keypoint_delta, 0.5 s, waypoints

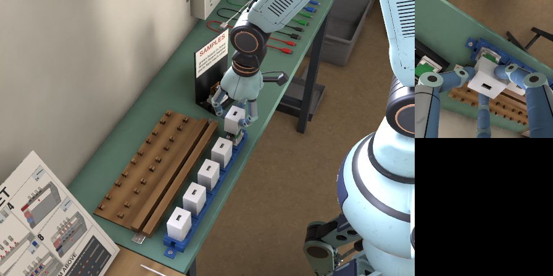R 66 921 857, -9 100 3, -42 -1 -91, 33, tips 0 -22 145, 22 13 146, -23 13 146. Base. Camera 1031, 0 76 65, 100 0 0

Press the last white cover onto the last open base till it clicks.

R500512500494500486507500513t500511495i480491491m521491490
